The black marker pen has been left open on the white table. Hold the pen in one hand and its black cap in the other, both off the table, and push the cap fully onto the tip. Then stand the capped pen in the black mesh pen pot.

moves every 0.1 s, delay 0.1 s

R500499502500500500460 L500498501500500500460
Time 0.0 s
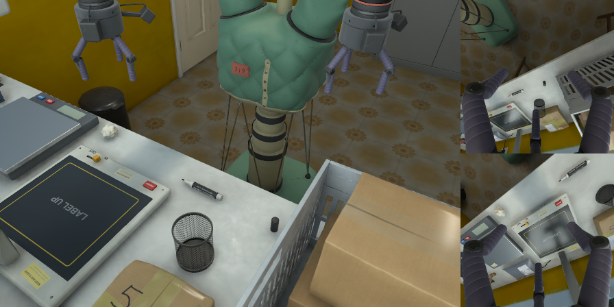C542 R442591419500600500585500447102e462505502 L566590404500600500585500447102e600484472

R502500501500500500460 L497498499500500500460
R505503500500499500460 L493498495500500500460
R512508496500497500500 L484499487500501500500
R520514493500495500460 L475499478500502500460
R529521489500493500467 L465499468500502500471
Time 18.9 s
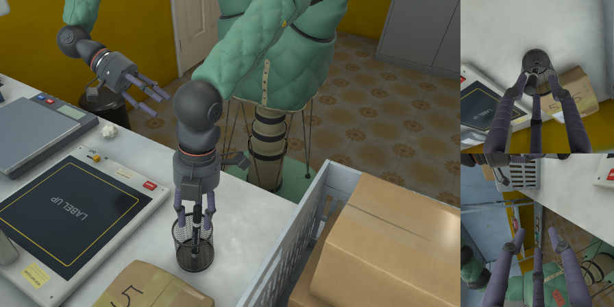C542 R464611421581543459445578471046e440526507 L489635356493599488581498441043e543545430

L501473502
L502457503
L506447510
L512444519
L516452525
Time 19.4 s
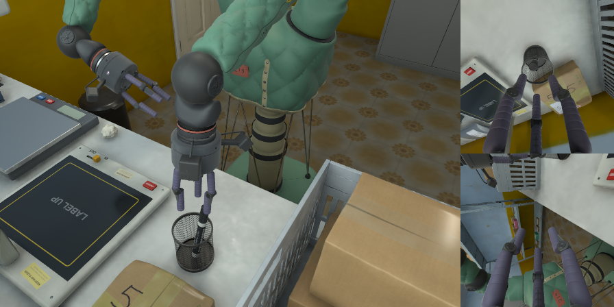C542 R464611421581542459445578471046e440526507 L490621357493599488581498441043e545538432

L515464523
L511478517
L506489509
hold
hold
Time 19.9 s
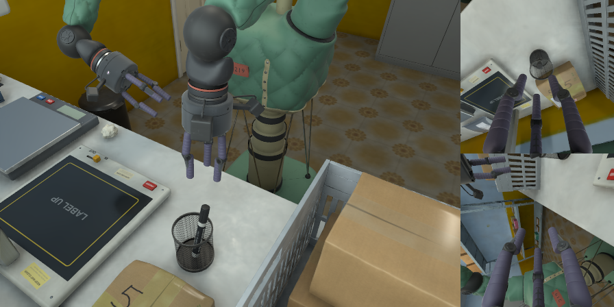C542 R464611421581542459445578471046e440526507 L494610364493599488581498441043e551522436

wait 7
L501498502
hold
hold
hold
hold
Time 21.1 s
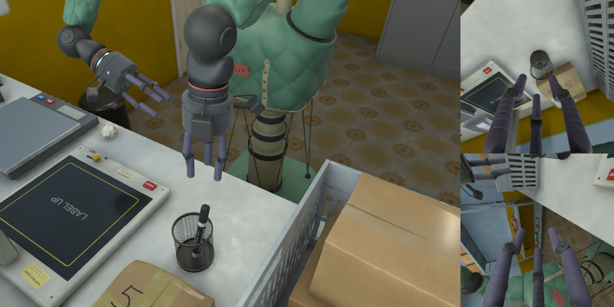C542 R464611421581543459445578471046e440526507 L494609364493599488581498441043e552521437

hold
hold
hold
hold
hold
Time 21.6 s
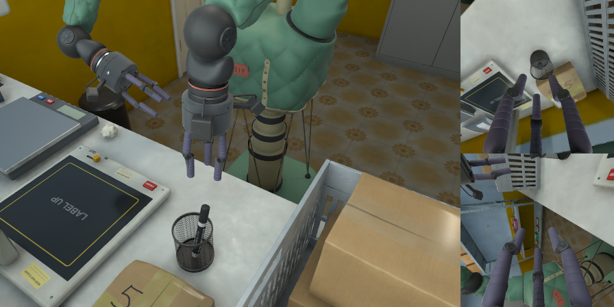C542 R464611421581543459445578471046e440526507 L494609364493599488581498441043e552521437

done
